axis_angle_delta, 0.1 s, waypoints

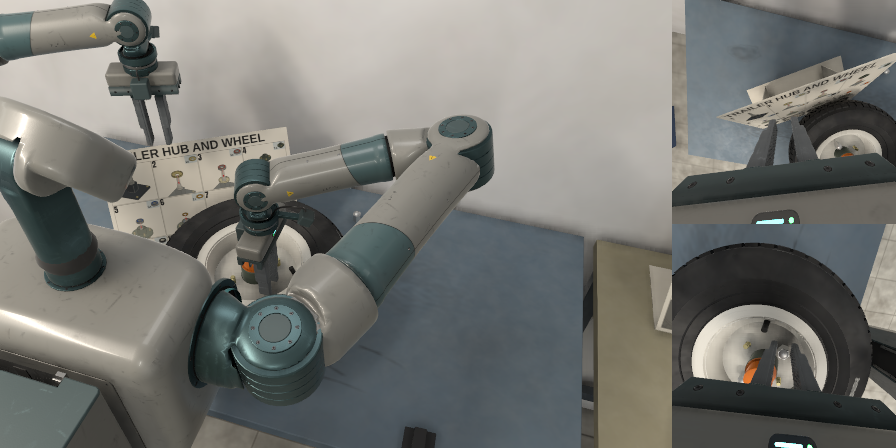R 384 -80 161, 0 -1 -100, -100 0 0, 25. L 560 220 322, 0 0 -100, 34 -94 0, 27. Base. Camera -279 -412 1086, 67 20 -72, 29 -96 1

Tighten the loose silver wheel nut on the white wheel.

right position: 0.1 0.0 0.0; rotation: 0.03 -0.01 1.00 13.8
left position: 0.0 0.0 0.0; rotation: 0.07 -0.06 1.00 0.2
base: 0.0 0.1 0.0
